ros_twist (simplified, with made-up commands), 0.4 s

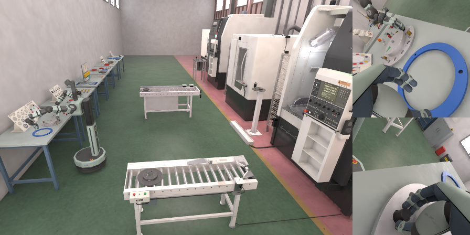R 414 -100 882, 0 0 -100, -35 94 0, 19, tips 12 23 104, 20 55 106, 6 54 105, -8 36 47. L 503 406 967, -1 -1 -100, 0 100 -1, 41, tips 13 -12 104, 20 -66 105, 5 -67 105, -8 -34 56. Base. Camera -1120 3157 2307, -12 -91 -41, -99 12 1

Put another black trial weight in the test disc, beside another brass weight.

right_twist: {linear: {x: 0.012, y: -0.026, z: 0.130}, angular: {x: 0.00, y: 0.00, z: -0.13}}
right_gripper: {position: 0.029}
right_thumb: {thumb_x: 0.000, thumb_y: -0.003, thumb_z: 0.000}
right_index: {index_x: 0.000, index_y: 0.003, index_z: -0.002}
right_middle: {middle_x: 0.000, middle_y: 0.003, middle_z: 0.000}
right_ring: {ring_x: 0.000, ring_y: -0.004, ring_z: 0.018}
left_twist: {linear: {x: 0.000, y: 0.000, z: 0.000}, angular: {x: 0.00, y: 0.00, z: 0.00}}
left_gripper: {position: 0.042}
left_thumb: {thumb_x: 0.000, thumb_y: 0.000, thumb_z: 0.000}
left_index: {index_x: 0.000, index_y: 0.000, index_z: 0.000}
left_middle: {middle_x: 0.000, middle_y: 0.000, middle_z: 0.000}
left_ring: {ring_x: 0.000, ring_y: 0.000, ring_z: 0.000}
cmd_vel: {linear: {x: 0.000, y: 0.000}, angular: {z: 0.000}}
